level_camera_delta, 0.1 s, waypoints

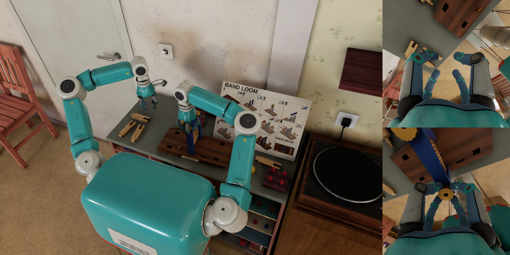R -84 918 881, 0 100 0, -4 0 -100, 25, tips 0 -19 123, 18 0 123, 0 19 123, -20 0 123. L -267 867 996, 0 100 0, 85 0 -53, 42, tips 0 27 123, 27 0 123, 0 -28 123, -28 0 123. Base. Camera 1125, -6 72 69, 100 8 0

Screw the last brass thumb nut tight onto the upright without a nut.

R500499500500607500485t500507497i491500496m500492496r511500496 L500499500500500500501t500500500i500500500m500500500r500500500
